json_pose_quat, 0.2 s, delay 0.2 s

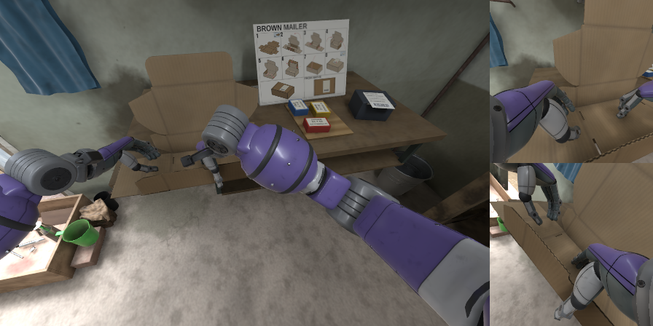R 528 11 841, -6 -2 -100, 94 34 -6, 92, tips 16 -5 124, 21 103 125, 4 100 126, -13 104 122. L 576 168 865, 12 -58 -81, -99 -1 -15, 33, tips 15 -25 123, 21 -71 125, 2 -74 125, -13 -76 122. Base. Camera 180 -16 1245, 66 -13 -74, -19 -98 0
{"right": {"position": [0.528, 0.011, 0.841], "rotation": [0.016, -0.574, -0.819, 0.026], "gripper": 0.092, "thumb": [0.016, -0.005, 0.124], "index": [0.021, 0.103, 0.125], "middle": [0.004, 0.100, 0.126], "ring": [-0.013, 0.104, 0.122]}, "left": {"position": [0.576, 0.168, 0.865], "rotation": [0.163, 0.660, -0.684, 0.264], "gripper": 0.033, "thumb": [0.015, -0.025, 0.123], "index": [0.021, -0.071, 0.125], "middle": [0.002, -0.074, 0.125], "ring": [-0.013, -0.076, 0.122]}, "base": [0.000, 0.000, 0.000]}

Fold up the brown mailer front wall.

{"right": {"position": [0.528, 0.010, 0.829], "rotation": [0.031, -0.573, -0.818, 0.044], "gripper": 0.095, "middle": [0.004, 0.108, 0.126]}, "left": {"position": [0.620, 0.227, 0.869], "rotation": [0.178, 0.671, -0.671, 0.261], "gripper": 0.042, "thumb": [0.015, -0.019, 0.124], "index": [0.021, -0.075, 0.125], "middle": [0.003, -0.076, 0.125]}}
